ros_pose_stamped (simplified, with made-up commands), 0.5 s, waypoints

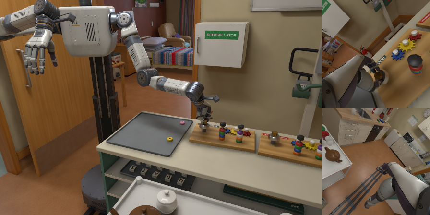R 624 20 448, 0 0 -100, 100 0 0, 96, tips 15 -12 123, 21 106 124, 4 106 125, -13 107 122, -28 104 102. L 345 659 89, 0 0 -100, 86 -52 0, 27, tips 14 -26 124, 24 -68 125, 6 -68 125, -10 -40 66, -21 -39 60. Base. Camera 1474 485 640, -92 -5 -39, -4 100 -2
right_pose: {position: {x: 0.6241, y: 0.0205, z: 0.4483}, orientation: {x: 0.707, y: 0.707, z: 0.000, w: 0.000}}
right_gripper: {position: 0.0960}
right_thumb: {thumb_x: 0.0149, thumb_y: -0.0120, thumb_z: 0.1231}
right_index: {index_x: 0.0211, index_y: 0.1056, index_z: 0.1242}
right_middle: {middle_x: 0.0039, middle_y: 0.1063, middle_z: 0.1253}
right_ring: {ring_x: -0.0125, ring_y: 0.1067, ring_z: 0.1216}
right_little: {little_x: -0.0281, little_y: 0.1044, little_z: 0.1022}
left_pose: {position: {x: 0.3452, y: 0.6588, z: 0.0887}, orientation: {x: 0.871, y: 0.492, z: -0.001, w: 0.002}}
left_gripper: {position: 0.0273}
left_thumb: {thumb_x: 0.0144, thumb_y: -0.0256, thumb_z: 0.1241}
left_index: {index_x: 0.0239, index_y: -0.0680, index_z: 0.1248}
left_middle: {middle_x: 0.0061, middle_y: -0.0677, middle_z: 0.1253}
left_ring: {ring_x: -0.0097, ring_y: -0.0399, ring_z: 0.0659}
left_little: {little_x: -0.0215, little_y: -0.0390, little_z: 0.0595}
base: {forward: 0.0000, left: 0.0000, turn_left: 0.000}

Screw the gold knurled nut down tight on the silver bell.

right_pose: {position: {x: 0.6243, y: 0.0207, z: 0.4479}, orientation: {x: 0.707, y: 0.707, z: 0.000, w: 0.000}}
left_pose: {position: {x: 0.3449, y: 0.6585, z: 0.0881}, orientation: {x: 0.871, y: 0.491, z: -0.002, w: 0.002}}
left_gripper: {position: 0.0174}
left_thumb: {thumb_x: 0.0145, thumb_y: -0.0302, thumb_z: 0.1241}
left_index: {index_x: 0.0239, index_y: -0.0641, index_z: 0.1249}
left_middle: {middle_x: 0.0060, middle_y: -0.0627, middle_z: 0.1253}
left_ring: {ring_x: -0.0098, ring_y: -0.0400, ring_z: 0.0655}
left_little: {little_x: -0.0213, little_y: -0.0391, little_z: 0.0595}
